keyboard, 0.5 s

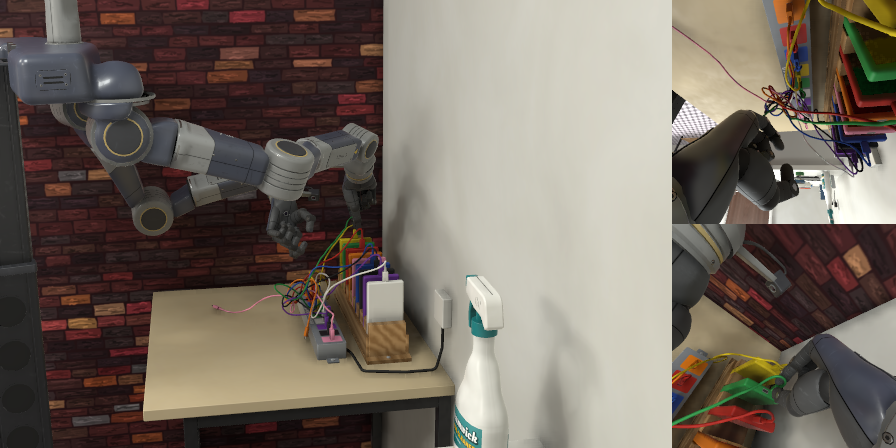R 43 536 1987, 12 99 0, -9 1 100, 0, tips 14 35 124, 17 51 125, 7 45 63, -10 42 56, -22 42 51. L -64 535 1870, 52 1 -85, 34 -92 19, 10, tips 17 -29 106, 18 -64 108, 6 -43 74, -10 -40 66, -22 -39 60. Base. Camera 739, 0 26 97, 100 1 0

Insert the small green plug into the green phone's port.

R> r1 s1 L> s1
